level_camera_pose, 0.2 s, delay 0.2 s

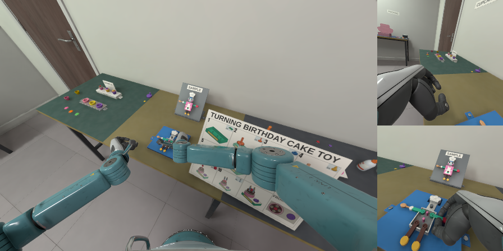R -74 596 409, -45 86 24, 47 0 88, 0, tips 18 35 106, 19 56 108, 7 43 69. L -264 521 374, 29 63 72, 92 4 -40, 5, tips 17 -32 106, 18 -62 108, 7 -43 74. Base. Head 0 48. Camera 604, 0 74 67, 100 0 0
R481649352455586524547500588000t500500500i500500500m500500500 L434630343529563572592504460005t500500500i500500500m500500500 B500500500 E500500

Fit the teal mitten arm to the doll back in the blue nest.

R481649352455586524547500588005t500497500i500503500
